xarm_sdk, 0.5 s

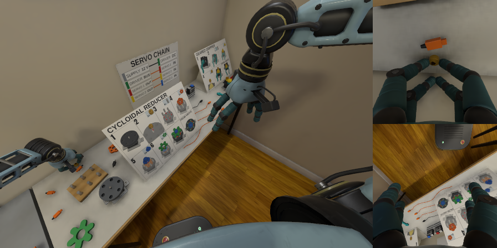R 344 -224 350, 0 0 -100, 0 100 0, 112, tips 19 -66 131, 19 66 131, -19 66 131, -19 -66 131. L 542 448 23, 30 23 -93, -61 79 0, 14, tips 19 14 131, 19 -17 131, -19 -5 131, -19 8 131. Base. Camera 128 -20 629, 63 -17 -76, -26 -96 0
right.set_servo_cartesian([344.0, -224.1, 350.2, 179.9, -0.1, -180.0])
right.set_gripper_position(850)
right.move_thumb(18.6, -65.8, 131.2)
right.move_index(18.6, 65.7, 131.2)
right.move_middle(-18.6, 65.7, 131.2)
right.move_ring(-18.6, -65.7, 131.2)
left.set_servo_cartesian([541.6, 448.5, 22.9, -179.9, 21.9, -142.2])
left.set_gripper_position(110)
left.move_thumb(18.5, 14.0, 131.0)
left.move_index(18.6, -16.6, 131.3)
left.move_middle(-18.6, -5.0, 131.3)
left.move_ring(-18.6, 8.1, 131.0)
base.move(0.0, 0.0, 0.0)

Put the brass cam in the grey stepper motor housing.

right.set_servo_cartesian([343.9, -223.9, 350.3, 179.9, 0.0, -180.0])
left.set_servo_cartesian([516.8, 465.9, 21.7, -179.9, 18.2, -144.1])
left.set_gripper_position(0)
left.move_thumb(18.5, 11.5, 130.3)
left.move_index(18.6, -12.8, 130.4)
left.move_middle(-18.6, -1.2, 129.9)
left.move_ring(-18.6, 4.3, 129.7)
base.move(0.1, 0.0, 0.0)
